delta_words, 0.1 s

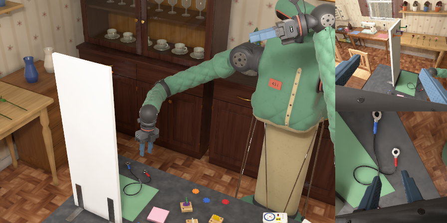R -92 1151 1512, -7 99 -11, 74 13 66, 38. L 269 421 1136, -94 32 11, 20 27 94, 110. Camera 1289, 1 52 85, 100 -1 0

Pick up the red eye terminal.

R right 3 down 39 near 3 tipaway 4 cw 7 tipright 3 L right 0 tipaway 0
